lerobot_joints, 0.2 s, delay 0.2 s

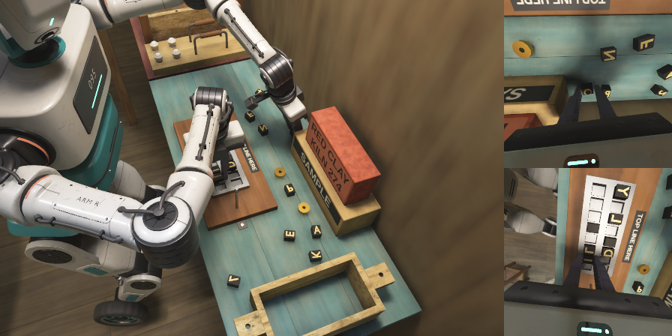R joints 98 25 -98 109 95 -84 -25, 392 -63 50, 0 -1 -100, 95 31 0, 25. L joints 100 14 -112 73 86 -72 -94, 612 108 29, 30 14 -94, -43 90 0, 33. Torso joints 317. Base. Camera 437 -598 845, 4 57 -82, 100 -4 3
{"right_j1.pos": 98.0, "right_j2.pos": 25.3, "right_j3.pos": -97.6, "right_j4.pos": 109.4, "right_j5.pos": 95.2, "right_j6.pos": -84.1, "right_j7.pos": -24.6, "right_grip.pos": 20, "left_j1.pos": 100.0, "left_j2.pos": 14.0, "left_j3.pos": -112.1, "left_j4.pos": 72.8, "left_j5.pos": 85.6, "left_j6.pos": -72.2, "left_j7.pos": -94.1, "left_grip.pos": 26, "t1.pos": 317.4, "forward.pos": 0.0, "left.pos": 0.0, "turn_left.pos": 0.0}

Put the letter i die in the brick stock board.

{"right_j1.pos": 97.9, "right_j2.pos": 25.2, "right_j3.pos": -97.7, "right_j4.pos": 109.4, "right_j5.pos": 95.0, "right_j6.pos": -84.0, "right_j7.pos": -24.6, "right_grip.pos": 31, "left_j1.pos": 100.0, "left_j2.pos": 13.9, "left_j3.pos": -112.1, "left_j4.pos": 72.8, "left_j5.pos": 85.5, "left_j6.pos": -72.1, "left_j7.pos": -94.0, "left_grip.pos": 0, "t1.pos": 317.4, "forward.pos": 0.0, "left.pos": -0.1, "turn_left.pos": 0.0}
